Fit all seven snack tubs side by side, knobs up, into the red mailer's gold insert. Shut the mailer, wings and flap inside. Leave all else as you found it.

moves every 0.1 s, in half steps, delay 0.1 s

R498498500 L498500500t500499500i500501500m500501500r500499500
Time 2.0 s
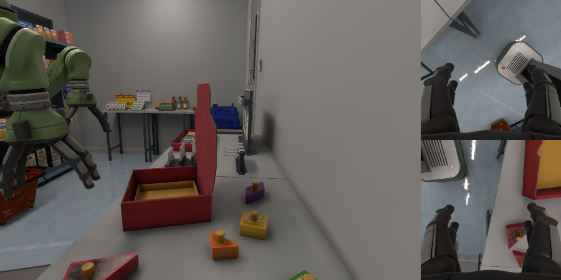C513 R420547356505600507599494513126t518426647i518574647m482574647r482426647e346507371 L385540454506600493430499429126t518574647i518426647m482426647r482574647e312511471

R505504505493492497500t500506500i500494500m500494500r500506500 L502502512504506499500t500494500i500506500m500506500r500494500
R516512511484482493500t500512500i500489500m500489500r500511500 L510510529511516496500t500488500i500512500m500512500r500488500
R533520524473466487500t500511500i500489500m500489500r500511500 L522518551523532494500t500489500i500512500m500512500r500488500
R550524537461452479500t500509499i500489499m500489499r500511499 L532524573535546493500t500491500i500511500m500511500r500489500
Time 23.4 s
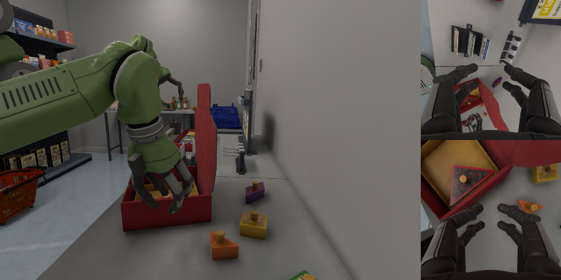C513 R478556353512595529593500462024t518480647i518520647m482520646r482480647e402514303 L461514485552585490585450518046t518531646i518469646m482469646r482531646e395506438

R507508398487486504500
R501508393493494503500
R500506391
R495508392
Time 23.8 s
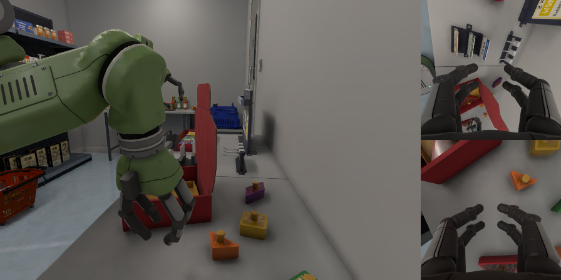C513 R479558332507597524596500471024t518480647i518520647m482520646r482480647e402513299 L462514485552585490585450518046t518531646i518469646m482469646r482531646e395506438

R491508393
R485508394
R481508396
R480510397
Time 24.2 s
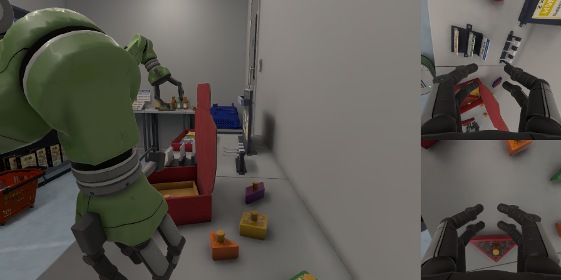C513 R477559310507597524596500471024t518480647i518520647m482520646r482480647e397514294 L461514485552585490585450518046t518531646i518469646m482469646r482531646e395506438

R481508404
R484508422
R489504445
R493502470
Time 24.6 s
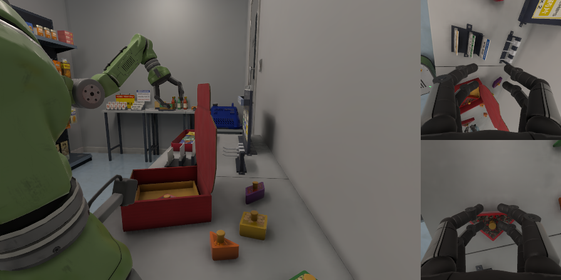C513 R474561292508597524596500471024t518480647i518520647m482520646r482480647e395514291 L461514485552585490585450518046t518531646i518469646m482469646r482531646e395506438

R496500487
R498500498
hold
hold
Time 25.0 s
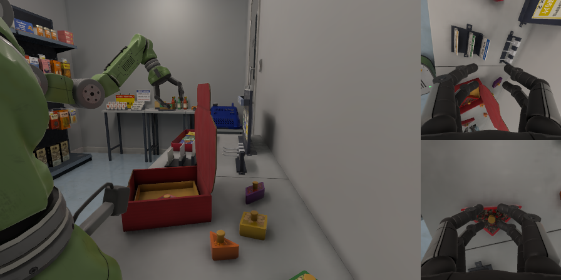C513 R473561289507597523596500471024t518480647i518520647m482520646r482480647e394514290 L461514485552585490585450518046t518531646i518469646m482469646r482531646e395506438

hold
R500514500
R502528500
R500534500
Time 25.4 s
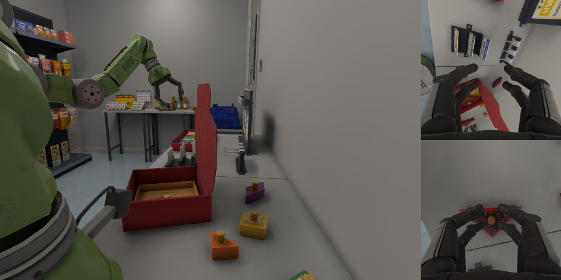C513 R473563290507597523596500471024t518480647i518520647m482520646r482480647e394514290 L461514485552585490585450518046t518531646i518469646m482469646r482531646e395506438

R500530500
R498518500
R498506498
hold
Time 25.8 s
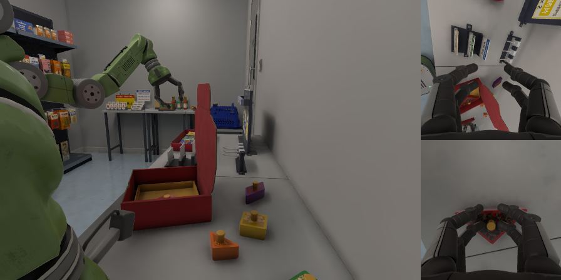C513 R474568290507597523596500471024t518480647i518520647m482520646r482480647e394517291 L462514485552585490585450518046t518531646i518469646m482469646r482531646e395506438

hold
Rt500503500i500497500m500498500r500503500
Rt500505500i500495500m500496500r500505500
Rt500505500i500495500r500505500
Rt500505500i500495500m500496500r500505500
Rt500505500i500495500m500496500r500505500
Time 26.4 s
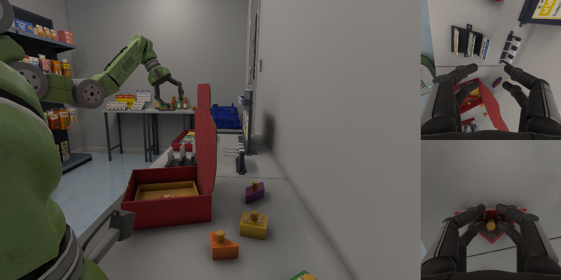C513 R474568290507597523596500471016t518484647i518516647m482517646r482484647e394517291 L461514485552585490585450518046t518531646i518469646m482469646r482531646e395506438

Rt500505500i500495500m500496500r500505500
Rt500505500i500495500m500501500r500500499
Rt500505500i500495500m500501500r500500499
Rt500505500i500494500
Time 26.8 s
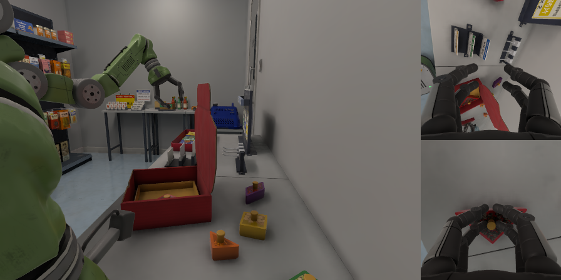C513 R474568290507597523596500471004t518490647i518511647m482516647r482486647e394517291 L461514485552585490585450518046t518531646i518469646m482469646r482531646e395506438

Rt500501499i500498499m500498499r500502499
R498496500t500503498i500494497m500492498r500508498
R499482506500496500500t500504497i500493496m500491497r500509497
R499464516500488500500t500505498m500491497r500509497
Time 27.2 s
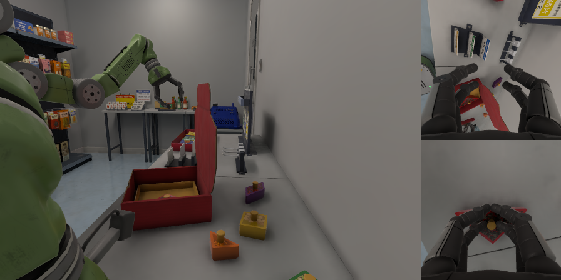C513 R474568290507597523596500471000t518493646i518507646m482516646r482486646e394517291 L462514485552585490585450518046t518531646i518469646m482469646r482531646e395506438

R501454545500476500500t500502499i500497498m500495498r500505498
R504454576502464500500
R507458594502456500500
R508464603500450500500i500497499
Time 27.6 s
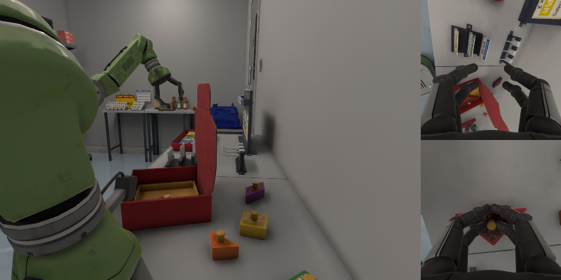C513 R474560299504597524599500486000t518494646i518507646m482515646r482487646e396513292 L461514485552585490585450518046t518531646i518469646m482469646r482531646e395506438

R505468604500446500500
R505470604502444500500
R505472604502442500500e549482532
R503476604502442500500e552484539
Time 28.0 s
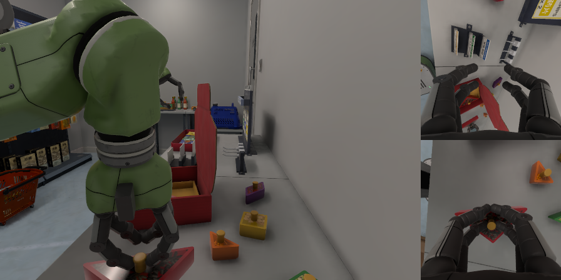C513 R476554321494597523597500525000t518494646i518507646m482515646r482487646e404508296 L462514485552585490585450518046t518531646i518469646m482469646r482531646e395506438

R500478601502442500500e550480543
R496476601502442500500e545476548
R488476599502440498500e536472551
R480478598502440498500
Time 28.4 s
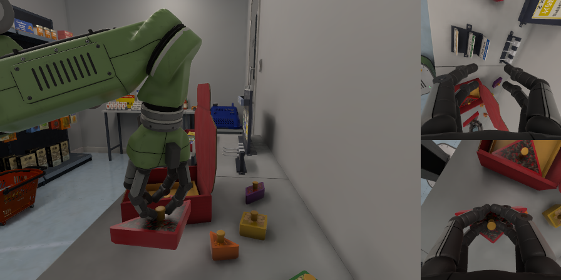C513 R476549343484597519578501563000t518494646i518507646m482515646r482487646e414504305 L462514485552585490585450518046t518531646i518469646m482469646r482531646e395506438

R468480598502442500500
R460480599500442500500
R452482596500442498500
R446486595502444498500
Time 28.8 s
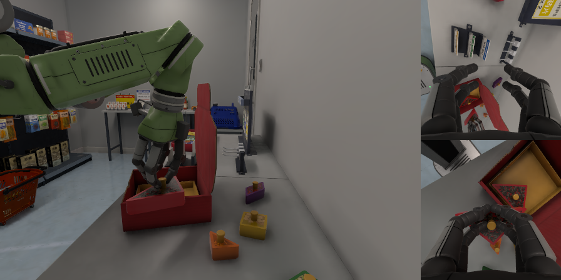C513 R470545364478597510544501590000t518494646i518507646m482515646r482487646e419498317 L461514485552585490585450518046t518531646i518469646m482469646r482531646e395506438

R439494591502448500500
R437502587502450500500e493478558 Le502502502
R444526572502454500500
R456546558502460500500
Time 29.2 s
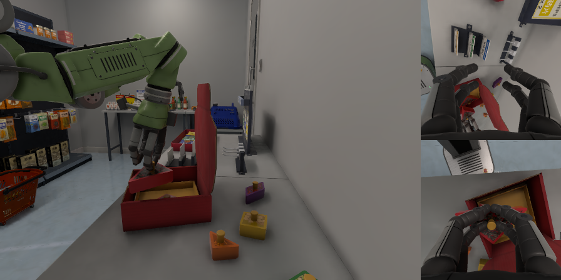C513 R458545384475597501506500600000t518494646i518507646m482515646r482487646e418494329 L462514485552585490585450518046t518531646i518469646m482469646r482531646e395506438

R472552532502472500500
R488542510502482498500
R496524497502492498500
hold
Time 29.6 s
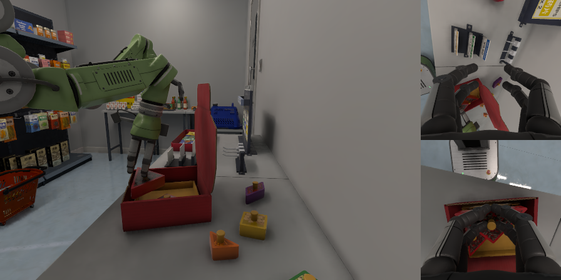C513 R451554392475597496483500599000t518494646i518507646m482515646r482487646e417499335 L462515485552585490585450518046t518531646i518469646m482469646r482531646e395506438

hold
R500498498500500500500
hold
hold
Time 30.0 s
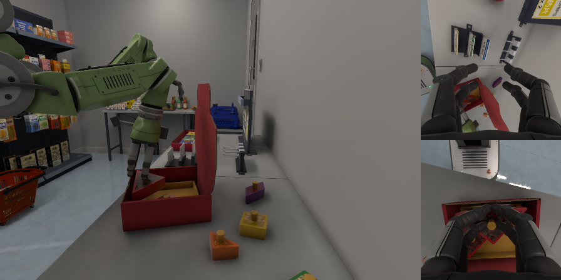C513 R451556392475597496482500598000t518494646i518507646m482515646r482487646e417500335 L461514485552585490585450518046t518531646i518469646m482469646r482531646e395506438

hold
hold
hold
hold
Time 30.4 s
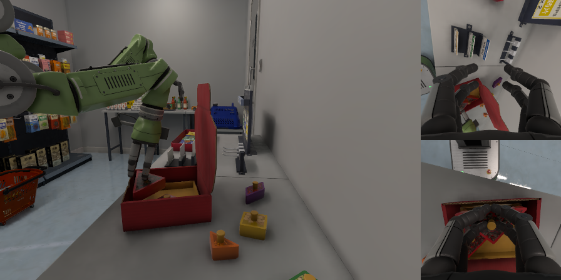C513 R452556392475597496482500598000t518494646i518507646m482515646r482487646e417500335 L462514485552585490585450518046t518531646i518469646m482469646r482531646e395506438

hold
hold
hold
hold
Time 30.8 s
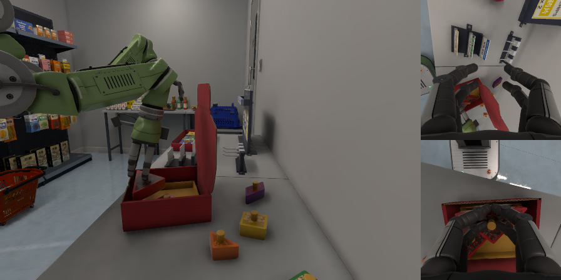C513 R452556392475597496482500598000t518494646i518507646m482515646r482487646e417500335 L462514485552585490585450518046t518531646i518469646m482469646r482531646e395506438

hold
hold
hold
R498506498500504498500
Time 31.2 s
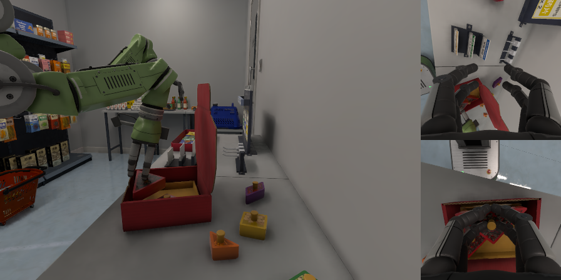C513 R452556392475597496482500598000t518494646i518507646m482515646r482487646e417500335 L462514485552585490585450518046t518531646i518469646m482469646r482531646e395506438

R499518496501506496500
R499528496500506498500
R498532498
R498530498
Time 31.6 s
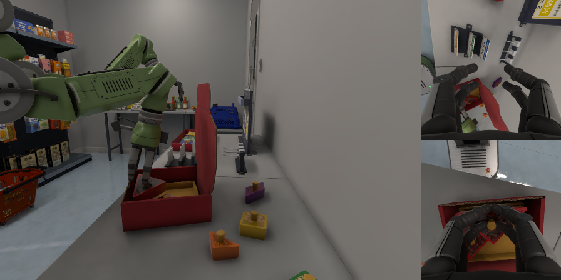C513 R452559392476597496485500599000t518494646i518507646m482515646r482487646e416502335 L462514485552585490585450518046t518531646i518469646m482469646r482531646e395506438

R498528498
R498522498
R498514498
R498506498
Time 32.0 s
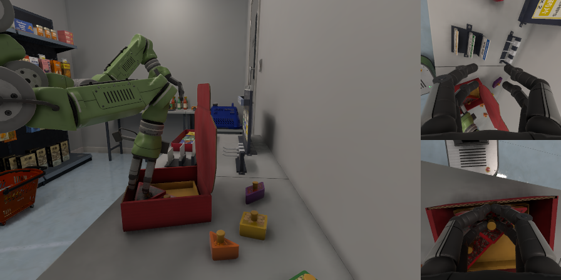C513 R452566392476597496486500599000t518494646i518507646m482515646r482487646e417505335 L462515485552585490585450518046t518531646i518469646m482469646r482531646e395506438

hold
R498498498
hold
hold
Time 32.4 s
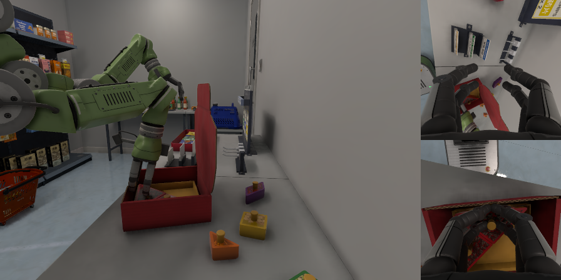C513 R452567392476597497486500599000t518494646i518507646m482515646r482487646e416506335 L462514485552585490585450518046t518531646i518469646m482469646r482531646e395506438

hold
hold
Rt500498500i500501500m500497499r500502499
Rt500491501i500508501m500502500r500497500
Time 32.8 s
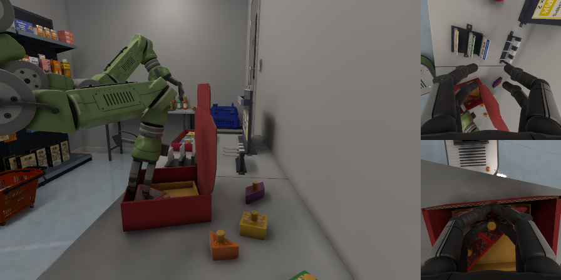C513 R452567392476597497486500599000t518494646i518507646m482515646r482487646e416506335 L462514485552585490585450518046t518531646i518469646m482469646r482531646e395506438

Rt500487501i500513501m500505500r500494500
Rm500505500r500494500
Rr500495500
hold
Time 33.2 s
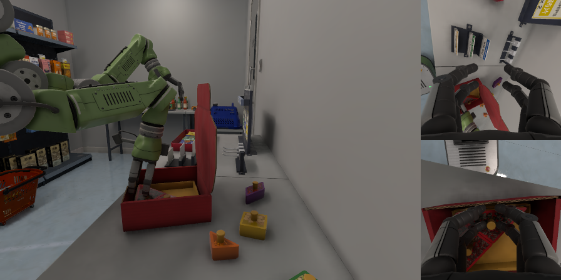C513 R452567392476597497486500599019t518482647i518517647m482518646r482482646e416506335 L462514485552585490585450518046t518531646i518469646m482469646r482531646e395506438

Rr500499500
R498496498t500499500
R498480498
R501460494500506498500
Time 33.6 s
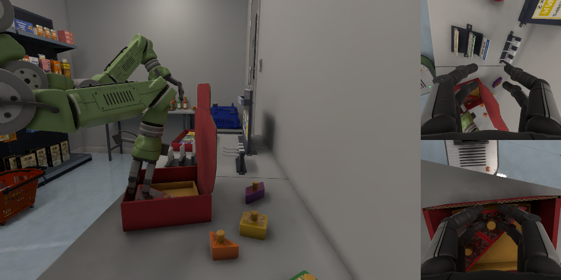C513 R452567392476597497486500599023t518481647i518520647m482520646r482480647e416506335 L462514485552585490585450518046t518531646i518469646m482469646r482531646e395506438

R516450478501520494500
R531454456500534490500
R546466441502546488500e497510457
R555480434504554487500e496520451
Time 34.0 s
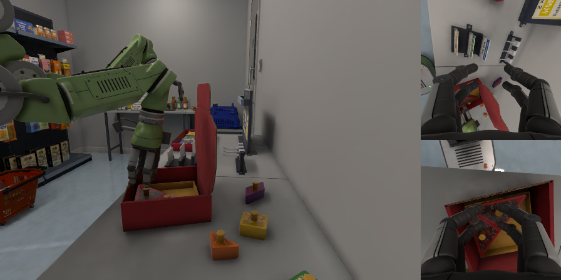C513 R455558388480598500499500600024t518480647i518520647m482520646r482480647e416503331 L461515485552585490585450518046t518531646i518469646m482469646r482531646e395506438

R558492432506558487500
R555496436506558487500
R552500440508556489500
R552498442512556490500
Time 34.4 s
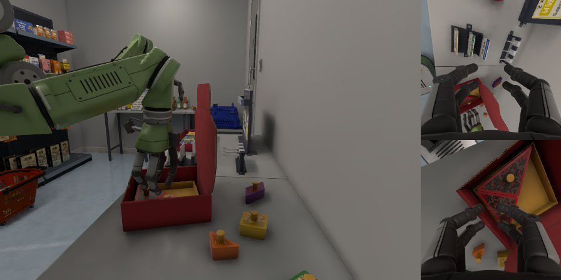C513 R468556375492599510539494592024t518480647i518520647m482520646r482480647e414507320 L462514485552585490585450518046t518531646i518469646m482469646r482531646e395506438

R554500442514556490500
R554502442516556490500
R554500444518554491500
R555500446519554493500
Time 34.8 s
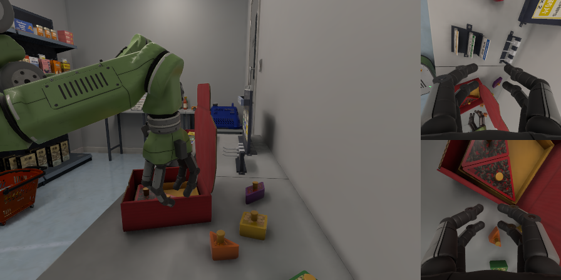C513 R481556362506597522574481564024t518480647i518520647m482520646r482480647e412511312 L461514485552585490585450518046t518531646i518469646m482469646r482531646e395506438

R557502447521554495500
R559502447523554496500
R559502447525554498500
R561502447524552500500
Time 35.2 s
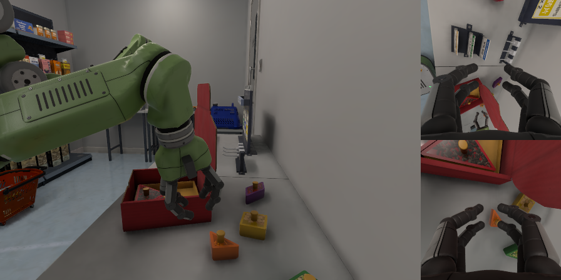C513 R494556351519593532592472527024t518480647i518520647m482520646r482480647e411514305 L462514485552585490585450518046t518531646i518469646m482469646r482531646e395506438

R565502448526552500500
R568504446528552503500
R571504447530552505500
R575504447529550507500
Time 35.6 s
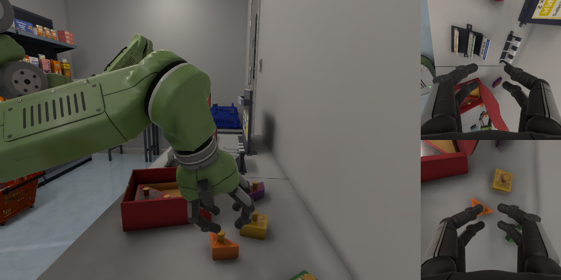C513 R509557341531586540595473485024t518480647i518520647m482520646r482480647e414515301 L461514485552585490585450518046t518531646i518469646m482469646r482531646e395506438

R580506446531548507500
R582508444533548509500
R582508442531544511500
R578506446527540510500
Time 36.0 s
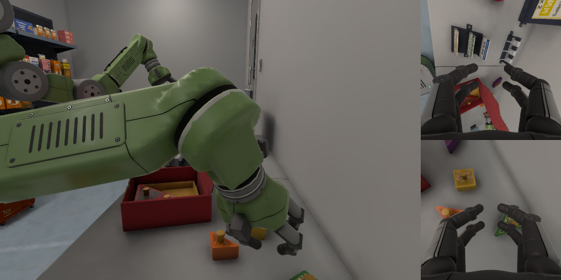C513 R526558330540579546585487448024t518480647i518520647m482520646r482480647e422514296 L462514485552585490585450518046t518531646i518469646m482469646r482531646e395506438

R562506457521530507500
R541504470513520504500
R521500485506510501500
hold
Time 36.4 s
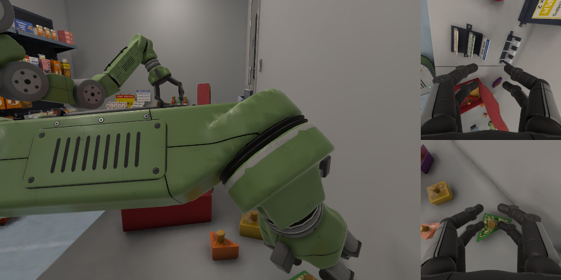C513 R538560322545575548573500432024t518480647i518520647m482520646r482480647e432510293 L462514485552585490585450518046t518531646i518469646m482469646r482531646e395506438

hold
hold
hold
hold
R498514502
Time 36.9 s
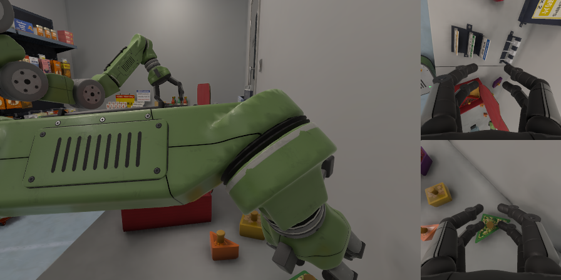C513 R539560322546575548573500432024t518480647i518520647m482520646r482480647e433510292 L461514485552585490585450518046t518531646i518469646m482469646r482531646e395506438

R495528503
R495534503
R498530500
R498518498
